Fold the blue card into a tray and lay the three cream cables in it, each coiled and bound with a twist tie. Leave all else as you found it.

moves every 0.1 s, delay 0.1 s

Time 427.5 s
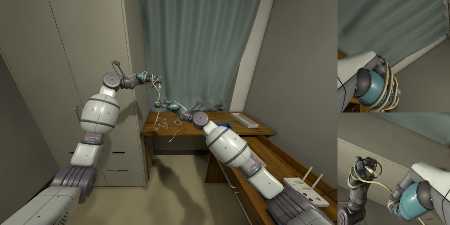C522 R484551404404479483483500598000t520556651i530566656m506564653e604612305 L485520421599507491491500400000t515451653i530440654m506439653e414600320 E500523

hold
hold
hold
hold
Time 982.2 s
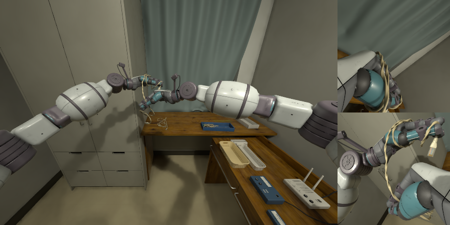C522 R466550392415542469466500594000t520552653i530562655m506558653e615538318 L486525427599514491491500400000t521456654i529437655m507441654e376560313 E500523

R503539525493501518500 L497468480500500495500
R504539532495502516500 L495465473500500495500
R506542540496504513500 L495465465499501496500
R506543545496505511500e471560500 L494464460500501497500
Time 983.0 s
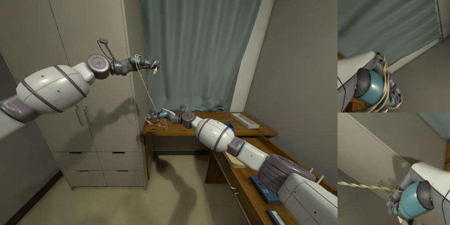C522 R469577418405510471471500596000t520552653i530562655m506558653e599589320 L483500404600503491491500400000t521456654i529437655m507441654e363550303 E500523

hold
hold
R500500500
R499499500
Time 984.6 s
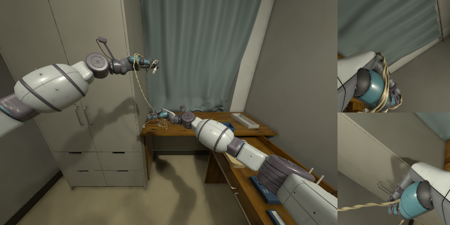C522 R469578418404509472472500596000t520552653i530562655m506558653e598590319 L482499404600504491491500400000t521456654i529437655m507441654e362549302 E500523

hold
hold
hold
hold
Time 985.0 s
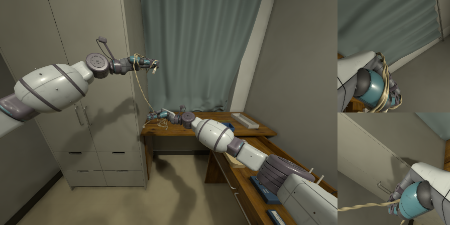C522 R469578418404509472472500596000t520552653i530562655m506558653e598590319 L482499404600504491491500400000t521456654i529437655m507441654e362549302 E500523

R501493521500505500500 L500506481
R502486541500511500500 L499513463
R501478548501513497500e485468517 L496518455
R499475545501512494500e487455518 L495522457500500501500
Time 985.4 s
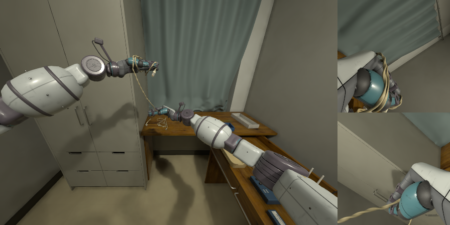C522 R470574429402509481481500598000t520552653i530562655m506558653e595587321 L482502394600504491491500400000t521456654i529437655m507441654e357550297 E500523

R500466542501511490500e489437519 L497528462500500503500
R502462538501510486500 L499535467500500505500
R504454532502508481500e487419513 L499541474500501507500e484504476
R505451525501506476500e483416509 L498544479501501508500e488505479
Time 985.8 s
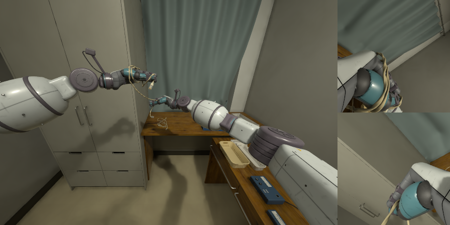C522 R470561447403524495495500600000t520552653i530562655m506558653e590565329 L481515379599508492492500400000t521456654i529437655m507441654e348550285 E500523

R505447517501504473500e477415504 L495546486501501508500e490507483
R506446510501503470500 L493548492501500509500
R509444501501501469500 L490547501500500510500
R513447492500500469500 L489546507500500510500
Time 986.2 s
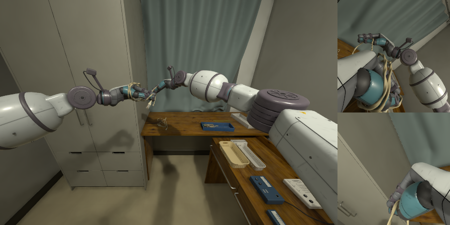C522 R473541453418558500499500600000t520552653i530562655m506558653e581533332 L479536374598520492492500400000t521456654i529437655m507441654e343553277 E500523

R516451484500500470500e477438487 L486544515501500509500
R517453477501499472500e483440483 L485540522501500509500
R517459468501499474500 L484536529500500508500
R517464461500499477500 L485529534500500507500
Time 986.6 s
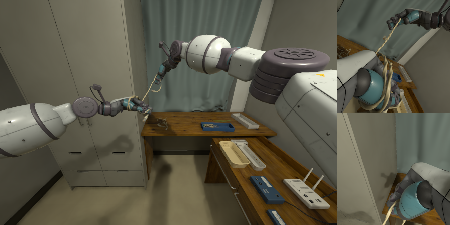C522 R481522445448585500499499600000t520552653i530562655m506558653e572507326 L473554381594533491491500400000t521456654i529437655m507441654e343559276 E500523

R515474454499500482500 L488523540500499506500e513507519
R512482450499500487500 L491516544501499504500e516505523
R506491447499499492500 L496508547e520505528
R501499446 L501503548500499501500
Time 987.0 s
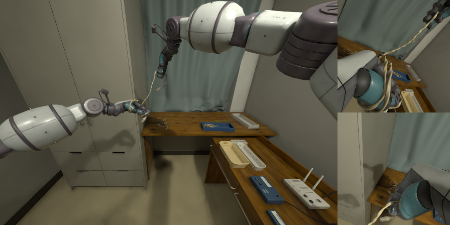C522 R487512427469595501500499600000t520552653i530562655m506558653e578489317 L468563398592539491490500400000t521456654i529437655m507441654e348563284 E500523

R494507446499496502500e536490481 L506495548500499500500
R489511447498494507500e538499484 L510487546500499498500
R484520451497492512500e539511490 L515482542500499497500
R481528457497489517500e539526499 L519477537499499495500
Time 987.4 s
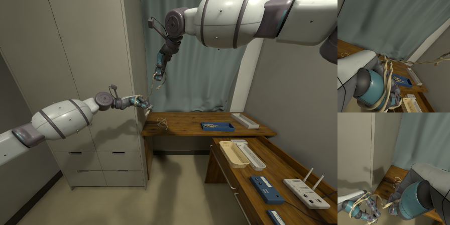C522 R485513407466594500496499600000t520552653i530562655m506558653e592484308 L470561415592538491490500400000t521456654i529437655m507441654e360565298 E500523

R478533465496487522500e538540506 L521467531500499493500
R477541473494486524500e535555514 L521467523499499493500
R478545483493485526500e528567519 L519466514499499493500
R479541491493486526500 L516460507500499492500
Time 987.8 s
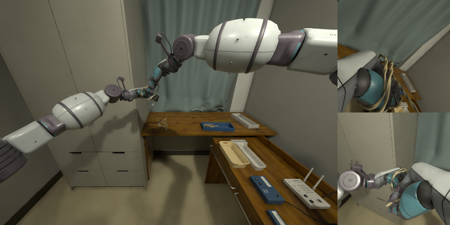C522 R474528391441580487478500598000t520554653i530564655m505559653e607497309 L479547428595529491490499400000t521456654i529437655m507441654e371563309 E500523

R483542497492490526500 L512461499499499491500
R485545502491493525500 L510463493498500492500
R490542513491496524500e503580515 L507462486499501492500e497489498
R494540522492498523500e497577512 L506463479499501493500
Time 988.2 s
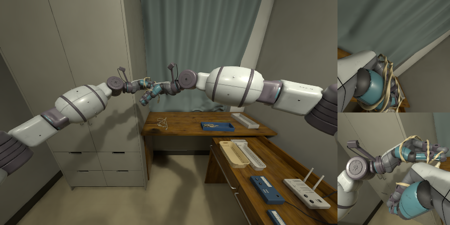C522 R468542391423557473467500594000t520554653i530563655m505559654e613527317 L484533428598519492492500400000t521456654i529437655m507441654e375560312 E500523

R496537524493500521500e493569508 L503468478499500494500
R498526516495501514500e495547504 L501481484499500496500
R498509506e498520501
Re500505500
